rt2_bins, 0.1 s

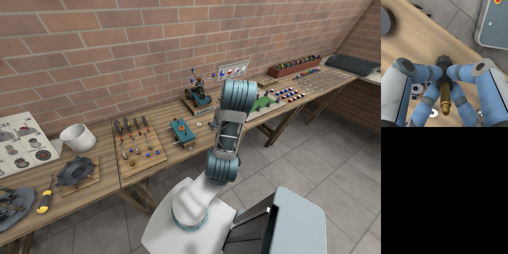R 170 -495 945, 0 0 -100, 59 81 0, 17, tips 0 -17 155, 18 0 156, 0 18 156, -18 0 156. Base. Head -54 46. Camera -14 97 1557, 40 -56 -72, -81 -59 0

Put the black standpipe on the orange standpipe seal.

0 139 137 138 128 128 141 252 128 130 126 126 128 126 128 126 126 130 128 126 128 128 128 128 128
